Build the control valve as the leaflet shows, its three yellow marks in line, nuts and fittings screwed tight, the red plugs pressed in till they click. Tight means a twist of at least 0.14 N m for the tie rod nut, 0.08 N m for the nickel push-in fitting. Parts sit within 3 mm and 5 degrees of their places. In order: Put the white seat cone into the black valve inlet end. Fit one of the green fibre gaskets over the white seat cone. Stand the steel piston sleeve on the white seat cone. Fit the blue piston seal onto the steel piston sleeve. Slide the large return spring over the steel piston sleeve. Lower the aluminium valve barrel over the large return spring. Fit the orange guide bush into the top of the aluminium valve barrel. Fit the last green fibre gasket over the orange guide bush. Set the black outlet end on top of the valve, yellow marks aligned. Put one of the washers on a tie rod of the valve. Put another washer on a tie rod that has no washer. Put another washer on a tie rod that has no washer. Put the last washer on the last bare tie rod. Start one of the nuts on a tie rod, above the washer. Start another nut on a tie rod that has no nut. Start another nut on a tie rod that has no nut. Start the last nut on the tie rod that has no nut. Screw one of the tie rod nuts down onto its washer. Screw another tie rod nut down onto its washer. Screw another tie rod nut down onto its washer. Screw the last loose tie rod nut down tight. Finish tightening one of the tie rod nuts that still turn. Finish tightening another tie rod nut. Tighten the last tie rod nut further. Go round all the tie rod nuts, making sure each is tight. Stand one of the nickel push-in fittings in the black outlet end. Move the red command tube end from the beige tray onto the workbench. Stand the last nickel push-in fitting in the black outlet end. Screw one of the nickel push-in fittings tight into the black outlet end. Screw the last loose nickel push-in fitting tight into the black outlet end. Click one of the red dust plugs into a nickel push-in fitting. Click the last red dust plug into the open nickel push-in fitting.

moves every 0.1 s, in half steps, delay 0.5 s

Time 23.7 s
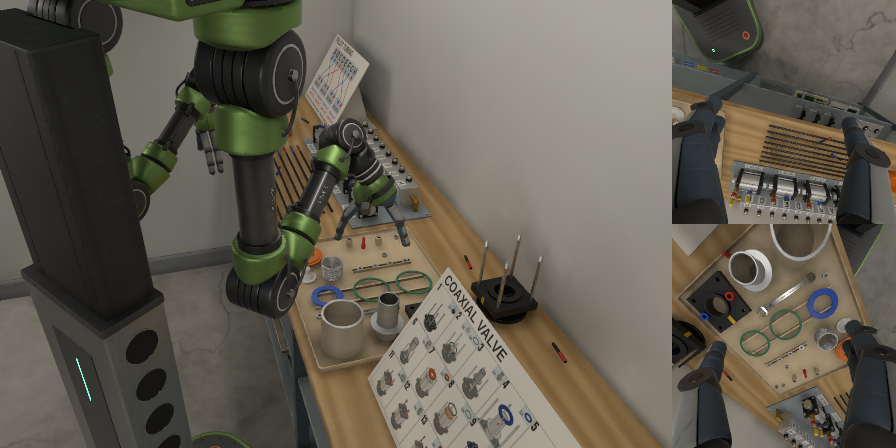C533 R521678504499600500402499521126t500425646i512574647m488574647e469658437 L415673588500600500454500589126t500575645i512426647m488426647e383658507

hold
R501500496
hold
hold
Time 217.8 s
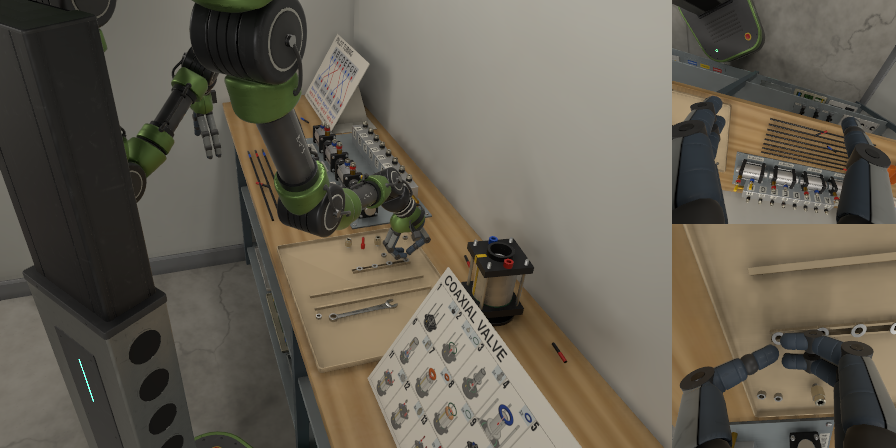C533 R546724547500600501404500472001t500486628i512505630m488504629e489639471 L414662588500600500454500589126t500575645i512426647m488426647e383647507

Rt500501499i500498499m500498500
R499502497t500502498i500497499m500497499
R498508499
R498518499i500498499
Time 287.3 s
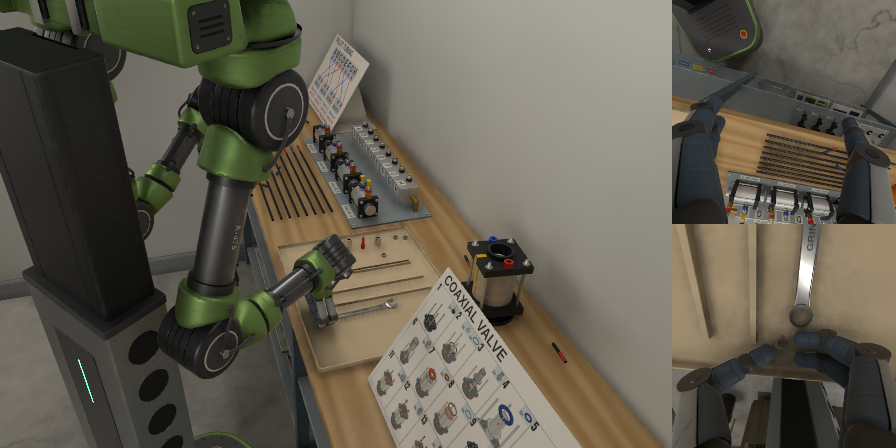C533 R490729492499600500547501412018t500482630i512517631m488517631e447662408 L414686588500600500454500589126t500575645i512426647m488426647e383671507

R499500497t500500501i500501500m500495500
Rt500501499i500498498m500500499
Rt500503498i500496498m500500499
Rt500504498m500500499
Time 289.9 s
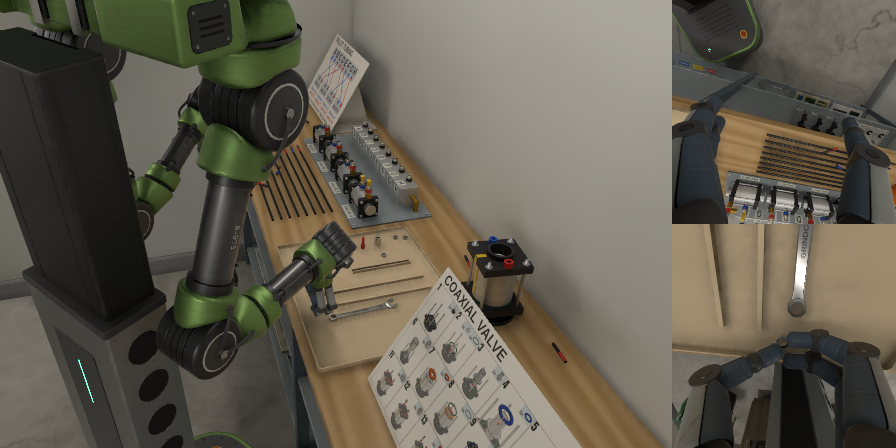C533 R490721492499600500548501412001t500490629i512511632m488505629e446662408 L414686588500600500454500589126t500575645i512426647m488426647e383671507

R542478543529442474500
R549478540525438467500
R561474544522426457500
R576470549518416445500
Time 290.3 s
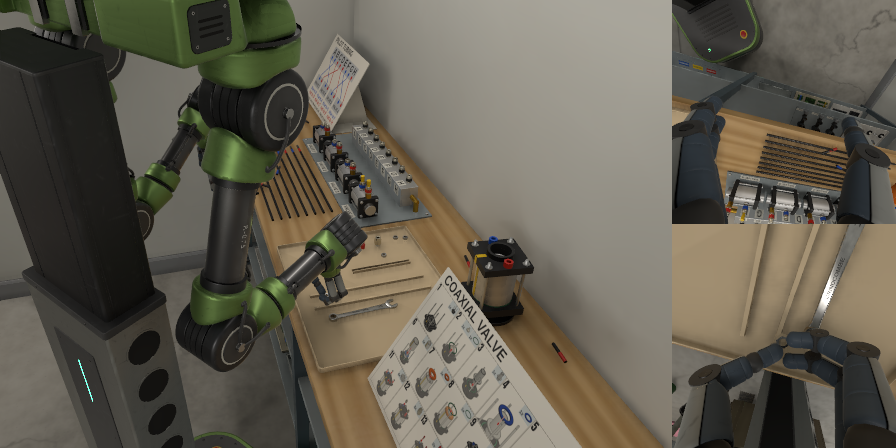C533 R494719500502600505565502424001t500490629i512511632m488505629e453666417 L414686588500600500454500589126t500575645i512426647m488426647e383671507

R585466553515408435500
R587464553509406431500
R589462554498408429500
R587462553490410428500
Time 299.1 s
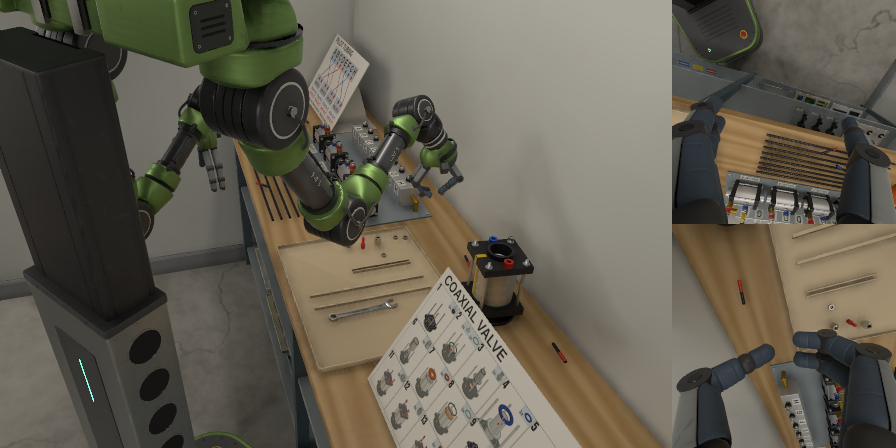C533 R560683558501600500402501481017t500482630i512517631m488516630e499654485 L415686588500600500454500589126t500575645i512426647m488426647e383671507

R470624523502480501500
R479594516502486501500
R486556508502492501500
R495528502
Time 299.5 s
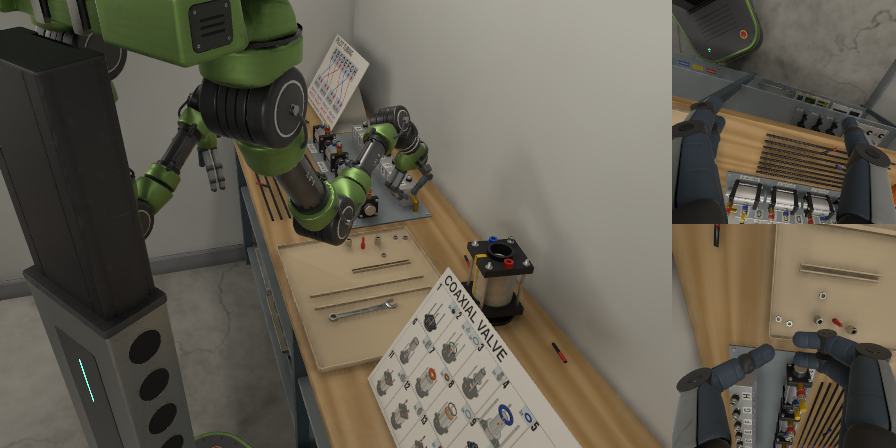C533 R548694571501600500413500450018t500482630i512517631m488516630e494655486 L414686588500600500454500589126t500575645i512426647m488426647e383671507

hold
hold
hold
hold
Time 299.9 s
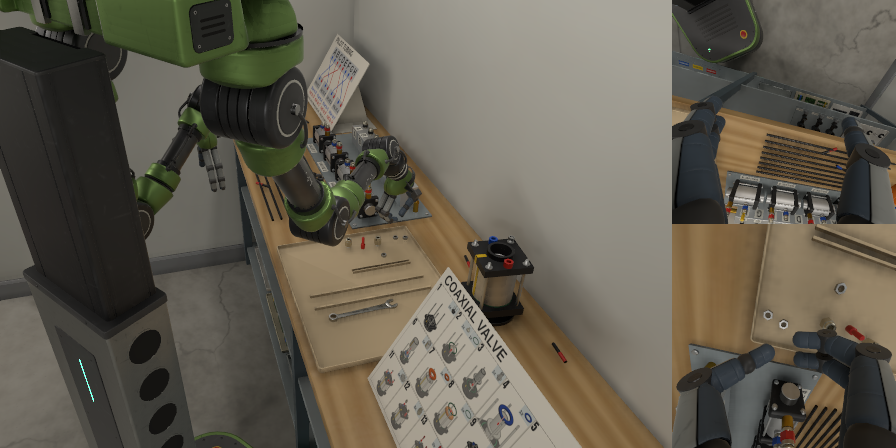C533 R543713575500600500420500440018t500482630i512517631m488516630e492656486 L415686588500600500454500589126t500575645i512426647m488426647e383671507

hold
R499506497
R500514496500498500500
R500530496
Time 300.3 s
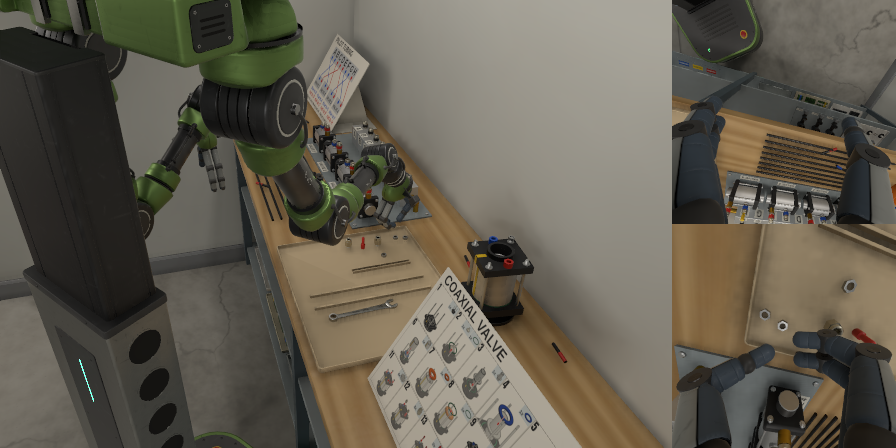C533 R542718576500600500421500438018t500482630i512517631m488516630e492655486 L414686588500600500454500589126t500575645i512426647m488426647e383671507

R500542496
R500546496500498500500
R499544497
R501534498
R501522498
hold
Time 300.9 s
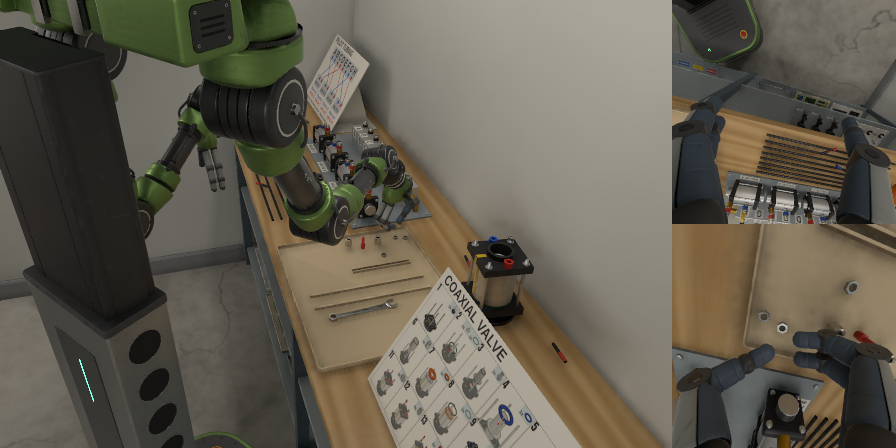C533 R542720576500600500422500438018t500482630i512517631m488516630e492655486 L414686588500600500454500589126t500575645i512426647m488426647e383671507

R499504497
hold
hold
hold
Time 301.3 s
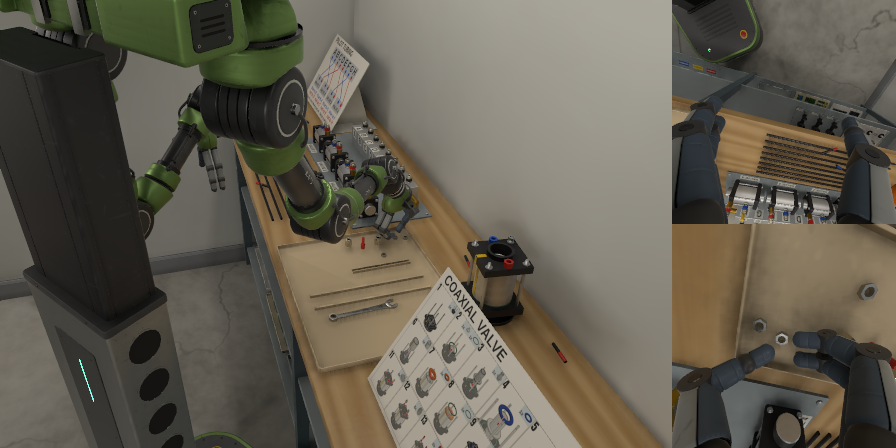C533 R542727576500600500422500437018t500482630i512517631m488516630e493655487 L414686588500600500454500589126t500575645i512426647m488426647e383671507

hold
hold
Rt500505500i500495500m500495500
hold
Rt500505500i500495500
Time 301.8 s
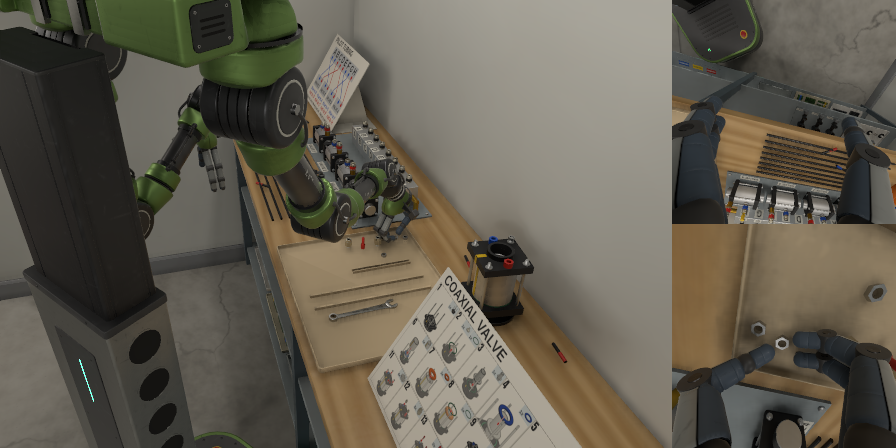C533 R542729576500600500422500437018t500482630i512517631m488516630e493654488 L414686588500600500454500589126t500575645i512426647m488426647e383671507

Rt500505500i500495500m500495500
Rt500505500i500495500m500495500
Rt500505500i500495500
Rt500499499i500500499m500495500
Rt500501499i500498498m500500499
Rt500503497i500496497m500499499
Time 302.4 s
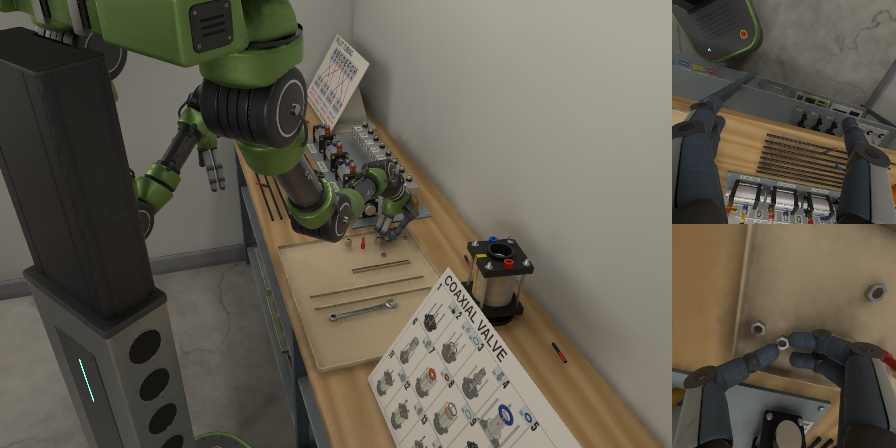C533 R542729576500600500422500437008t500487630i512512631m488512630e493654488 L414686588500600500454500589126t500575645i512426647m488426647e383671507

Rt500505498m500499499
R499498497i500495498
R499496497
R499490497
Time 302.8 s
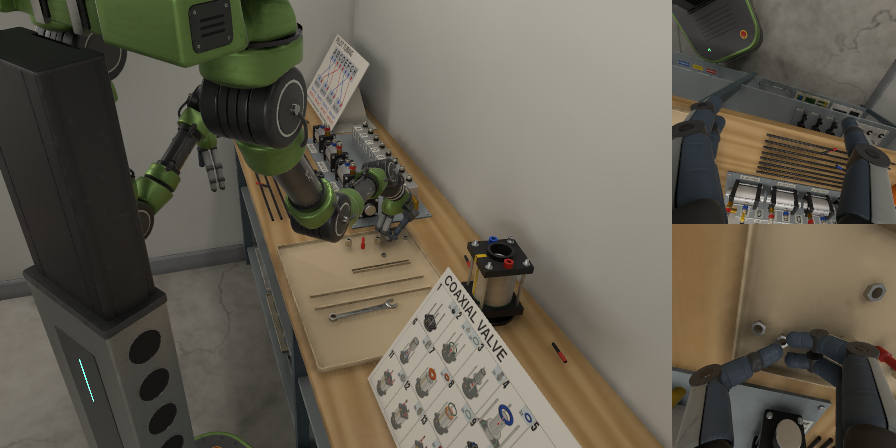C533 R542729576500600500422500437002t500490630i512511632m488507630e493654488 L414686588500600500454500589126t500575645i512426647m488426647e383671507

R499482497
R501472498t500503498m500501500
R499464497t500502499i500496498
R501464498m500502501
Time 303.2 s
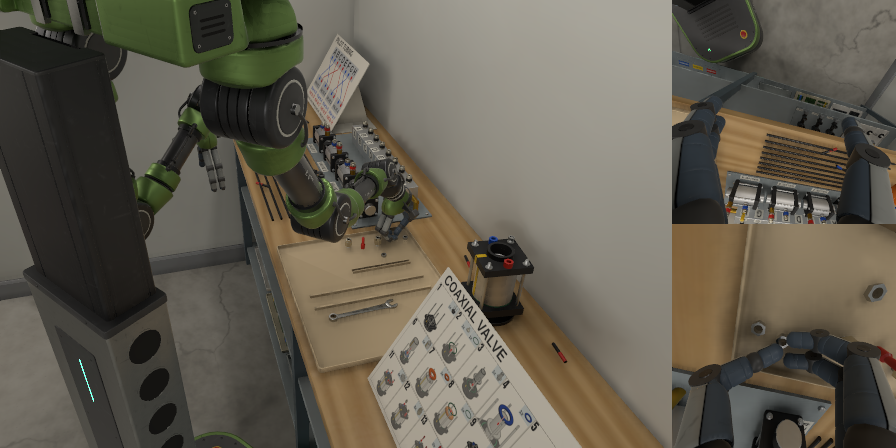C533 R542729576500600500422500437001t500490629i512511631m488506629e493654488 L414686588500600500454500589126t500575645i512426647m488426647e383671507

R499468497
R501476498
R499486497
hold
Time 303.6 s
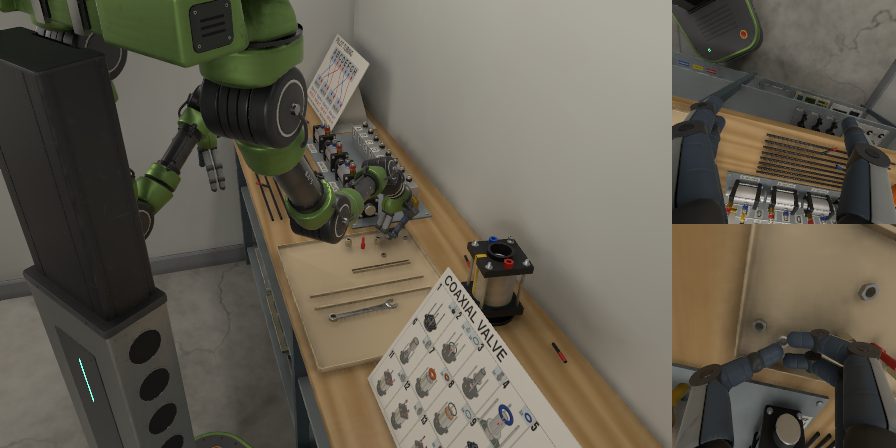C533 R542726576500600500422500437001t500491629i512511632m488506629e492655487 L414686588500600500454500589126t500575645i512426647m488426647e383671507

hold
hold
R507490486500504500500
R518478468500508500500
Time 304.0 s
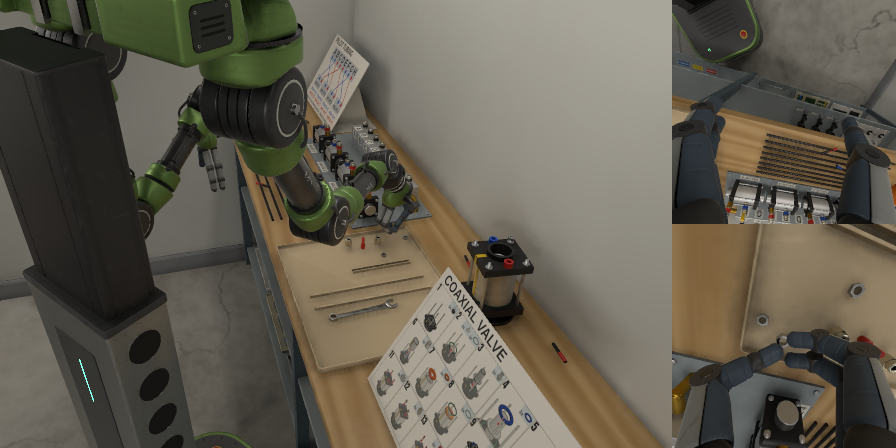C533 R542722576500600500422500437002t500491629i512511632m488507630e492655486 L414686588500600500454500589126t500575645i512426647m488426647e383671507

R538458437500516500500
R552442411500522500500
R566428390500526500500
R573422378500528500500
R576418375500530500500i500495497m500499500
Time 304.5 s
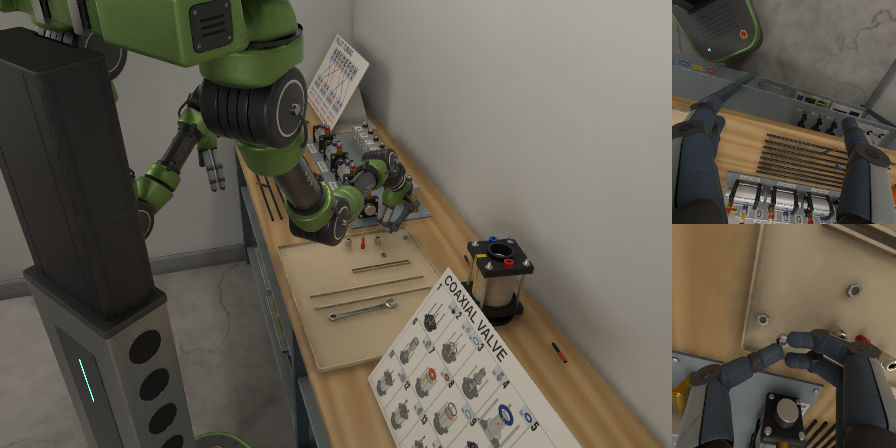C533 R542721575500600500422500437002t500491629i512511632m488507630e492656486 L414686588500600500454500589126t500575645i512426647m488426647e383671507

R575416372497530501500
R577416373497532501500t500503498m500499499
R576416370497532501500i500494497m500499499
R578416371498532499500t500504498
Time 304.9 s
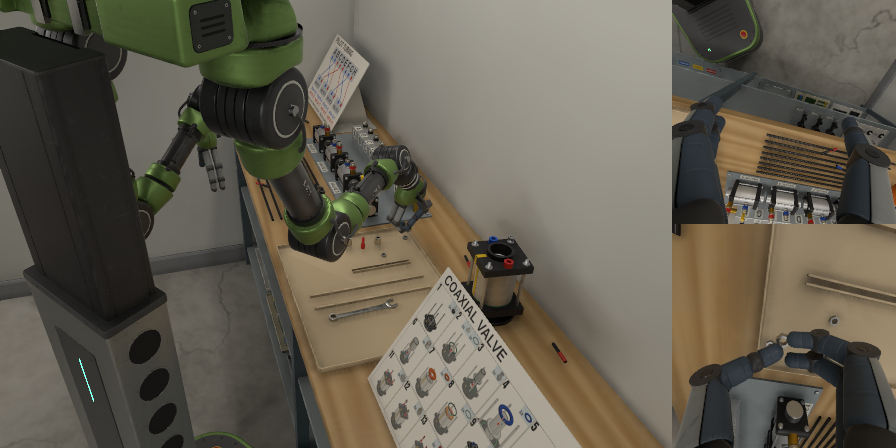C533 R550712562500600501415500447002t500491629i512511632m488507630e492660479 L414686588500600500454500589126t500575645i512426647m488426647e383671507

R576416370498532499500
R574420376498530499500
R568428385499528502500
R555452409499522502500
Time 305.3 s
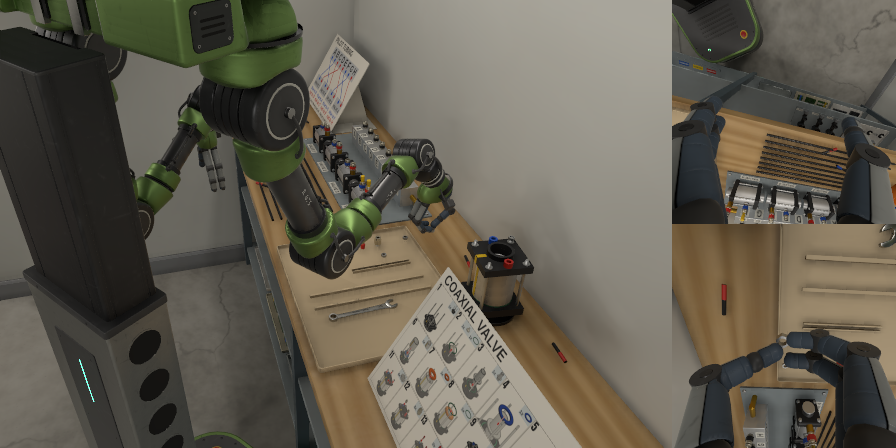C533 R562700543500600501408500461001t500491630i512511631m488506630e494663470 L415686588500600500454500589126t500575645i512426647m488426647e383671507

R539476435499516502500
R520498463
R510506480498504499500t500502499i500496498m500501501
hold
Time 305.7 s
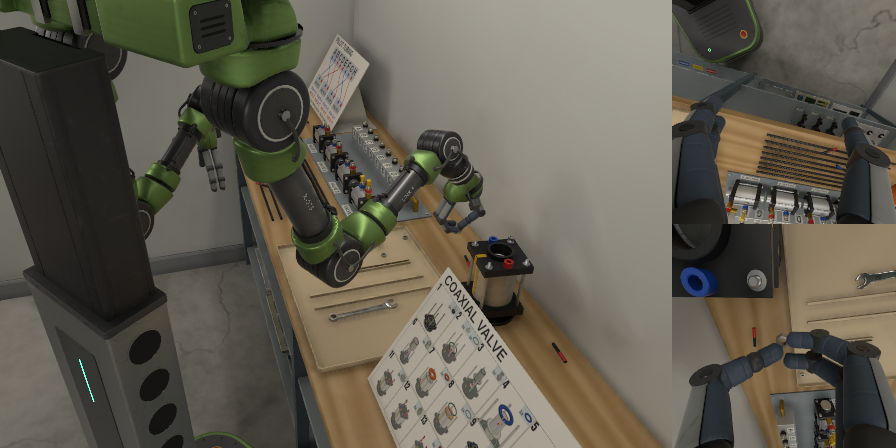C533 R574687524500600501403500477001t500491630i512511631m488506629e497663465 L415686588500600500454500589126t500575645i512426647m488426647e383671507

hold
hold
R498500499
hold
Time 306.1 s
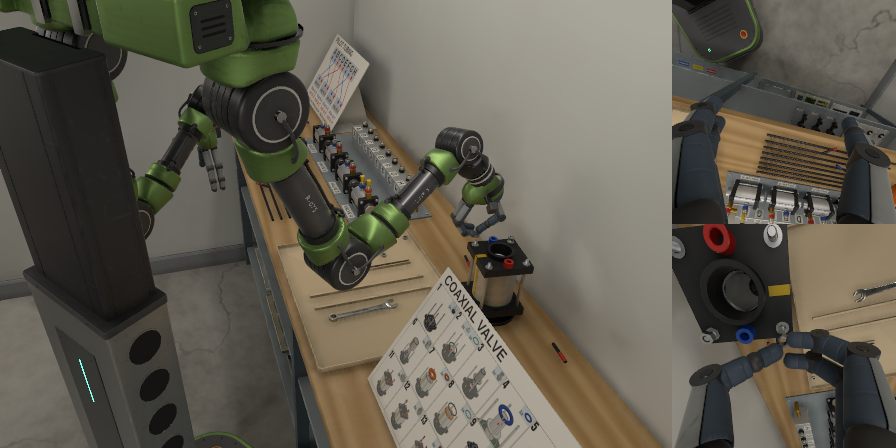C533 R580684514499600501401499485001t500491630i512511631m488506629e501663463 L415686588500600500454500589126t500575645i512426647m488426647e383671507

hold
hold
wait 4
R496500499503500499500
R496502499504500500500
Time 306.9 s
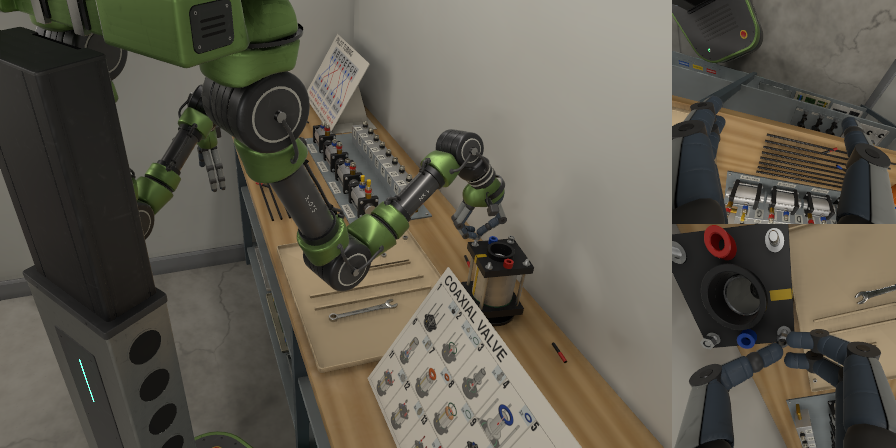C533 R581684513499600500401499486002t500490630i512511631m488507630e501663462 L415686588500600500454500589126t500575645i512426647m488426647e383671507

hold
hold
hold
hold
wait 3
